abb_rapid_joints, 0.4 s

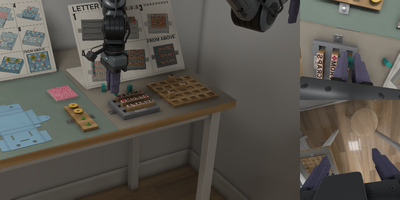R joints 44 -14 -15 63 1 -109 19, 617 -31 317, 0 0 -100, 0 -100 0, 94. L joints 17 66 -88 123 -32 -52 116, 121 269 70, 0 0 -100, 0 100 0, 15. Torso joints 772. Base. Camera -544 -1035 794, 47 75 -46, 86 -50 5
T_ROB_R: MoveAbsJ [43.7,-14.3,-15.1,63.2,1.3,-108.7,19.5], vmax, fine, tool0;
T_ROB_R: g_MoveTo 94.0;
T_ROB_L: MoveAbsJ [16.7,66.5,-88.0,123.1,-31.9,-52.5,115.5], vmax, fine, tool0;
T_ROB_L: g_MoveTo 14.8;
Set_torso [771.5];
Set_base [0.0,0.0,0.0];

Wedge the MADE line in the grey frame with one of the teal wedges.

T_ROB_L: MoveAbsJ [16.0,65.1,-88.5,120.5,-29.4,-51.8,113.2], vmax, fine, tool0;
T_ROB_L: g_MoveTo 7.8;
Set_base [-0.1,0.0,0.0];
